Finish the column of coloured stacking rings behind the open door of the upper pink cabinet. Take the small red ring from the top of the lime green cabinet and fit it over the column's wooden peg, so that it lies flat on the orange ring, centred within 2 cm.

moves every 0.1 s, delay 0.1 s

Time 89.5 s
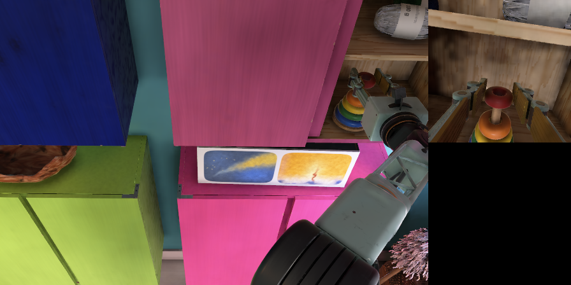C548 R605667460500518598600500500055e530615294

R500505500
R500505499
R500506500
R500506501
R500505500
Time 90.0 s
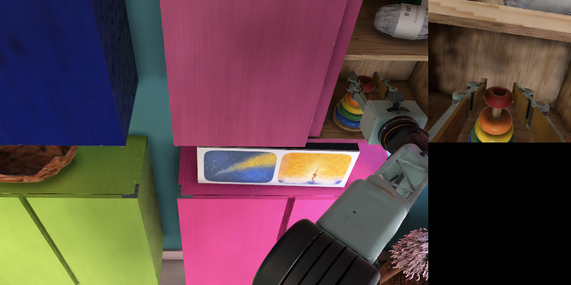C548 R605671460500518598600500500055e531615295

R500505499
R500505500
R500506501
R500506500
R500505499
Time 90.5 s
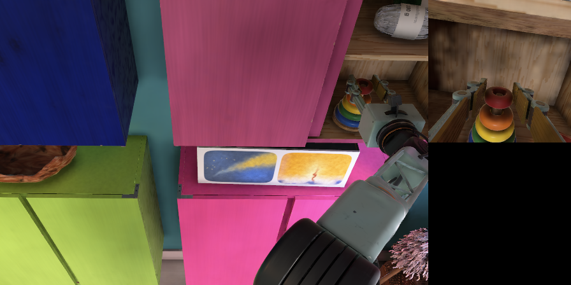C548 R605673460500518598600500500055e531616295

R500505500
R500506500
R500506500
R500505500
R500504500
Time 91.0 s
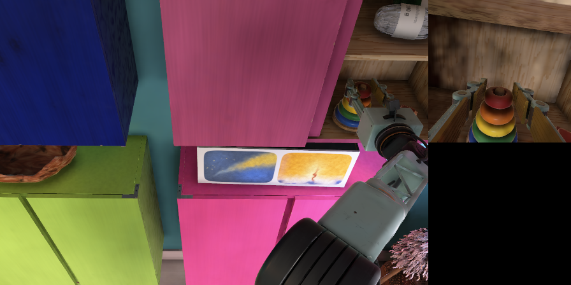C548 R605676460500518598600500500055e532617296

R500504500
R500503500
hold
hold
hold
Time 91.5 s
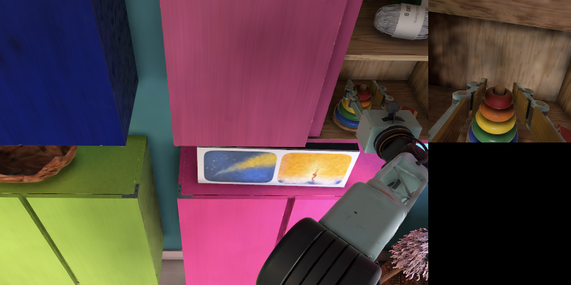C548 R606678460500518598600500500055e532617296

R500499500500500500520
hold
R500500500
hold
hold
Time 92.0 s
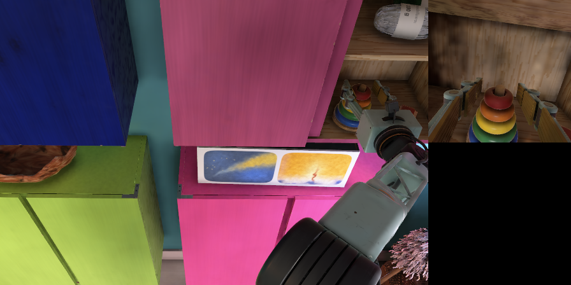C548 R606678460500518598600500500075e532617296

hold
R500499496
R500498491
R500497483
R500497476
R500496469500499500500
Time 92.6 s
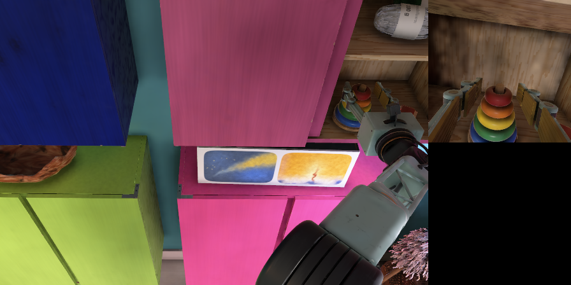C548 R605677454500517599600500500075e531614292

R500494463
R500494458
R500493456
R500495458
R500498463
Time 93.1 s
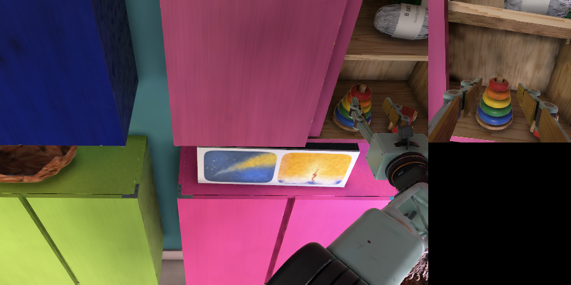C548 R606673433500516599600500500075e527604278

R500500469
R501500474
R501500480
R500500487
R500501492
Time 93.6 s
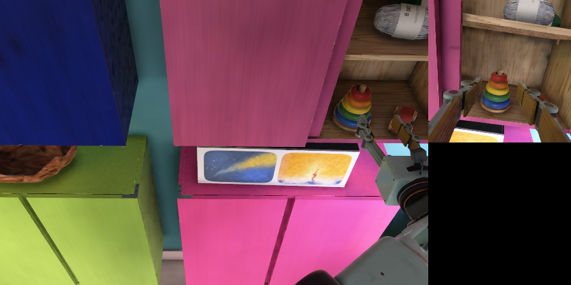C548 R606673418500517599600500500075e526600270

hold
hold
hold
hold
hold
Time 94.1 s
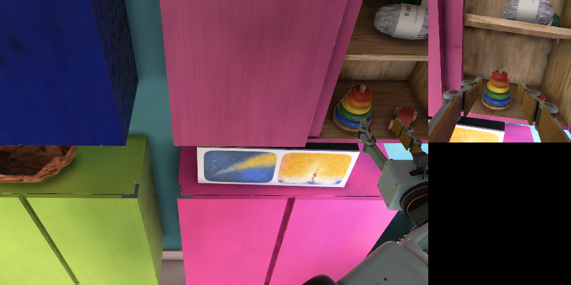C548 R606673417499517598600500501075e526600270

hold
hold
hold
hold
hold
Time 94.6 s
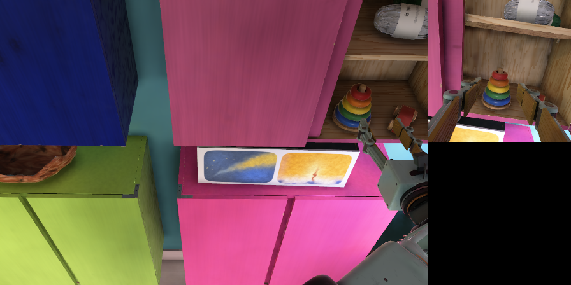C548 R606673417499517598600500501075e526600270

hold
hold
hold
hold
hold
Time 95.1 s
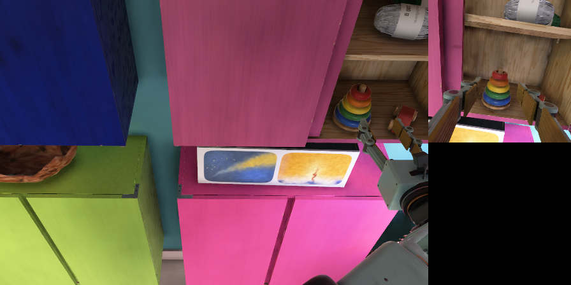C548 R606673417499517598600500501075e526600270

done
